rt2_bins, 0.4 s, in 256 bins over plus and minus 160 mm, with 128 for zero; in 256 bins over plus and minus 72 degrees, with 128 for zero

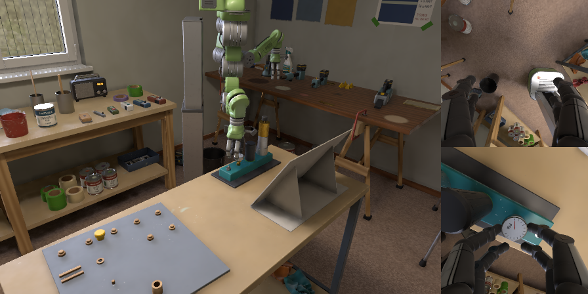R 83 -478 98, 0 0 -100, -33 -95 0, 40, tips 18 -28 147, 18 28 147, -18 18 144, -18 -18 145. L 415 457 233, 0 0 -100, 0 -100 0, 126, tips 18 74 147, 18 -74 147, -18 -74 147, -18 74 147. Base. Camera -43 -1734 751, 4 90 -44, 100 -4 2

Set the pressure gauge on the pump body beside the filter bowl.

0 127 124 128 128 128 157 161 128 125 128 128 132 128 128 131 128 128 124 128 128 128 128 128 128 128 0 128 128 128 128 128 128 128 128 128 128 128 128 128 128 128
